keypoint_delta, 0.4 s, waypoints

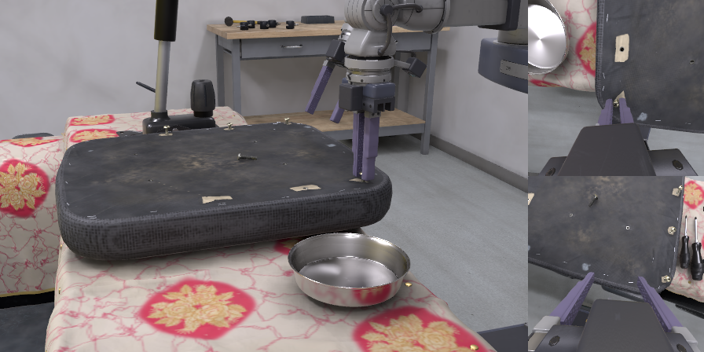R 114 261 1158, -41 88 -22, -47 0 88, 80. L 150 289 874, 0 100 0, -46 0 89, 12. Camera 378, 0 32 95, 100 1 0

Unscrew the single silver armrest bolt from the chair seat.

R499499499501500501502501502 L500500501489500475513500522
